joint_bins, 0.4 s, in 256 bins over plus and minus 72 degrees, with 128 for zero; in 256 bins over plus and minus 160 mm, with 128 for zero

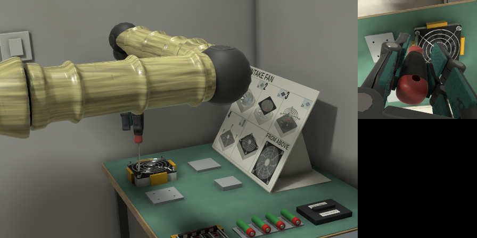R joints 87 15 93 100 -93 -92 126, 663 158 196, 1 1 -100, 65 76 1, 31. Torso joints 685. Base. Camera -109 -1119 631, 57 78 -28, 80 -60 -6

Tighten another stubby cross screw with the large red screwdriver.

129 128 130 126 130 126 88 0 128 128 128 128
